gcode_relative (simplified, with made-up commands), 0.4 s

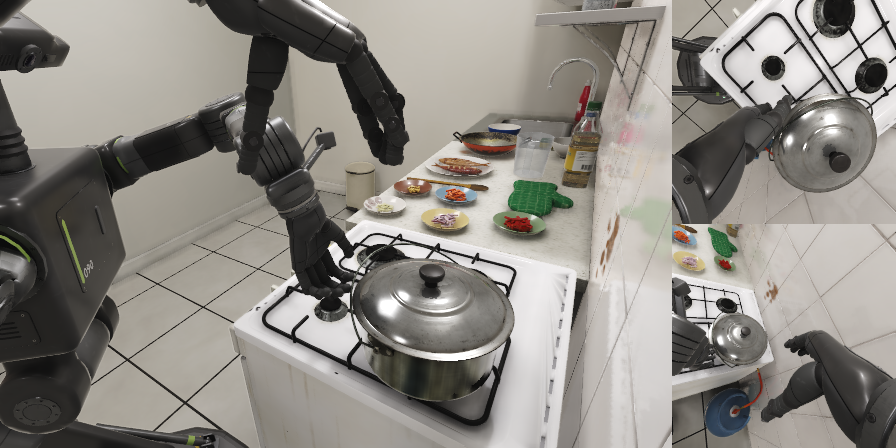R 425 -314 406, 0 0 -100, 100 0 0, 96, tips 15 -12 123, 21 106 124, 4 106 125, -13 107 122, -28 104 102. L 501 -195 182, 64 -54 -55, 24 -53 81, 0, tips 64 -95 80, 23 -81 105, 4 -84 111, -13 -79 106, -31 -68 91. Camera 373 -614 491, 19 87 -45, 97 -23 -4

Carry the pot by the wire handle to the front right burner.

T2 G91 G1 X34.4 Y17.6 Z13.3 A10.9 B-6.5 C-8.3 S0.0
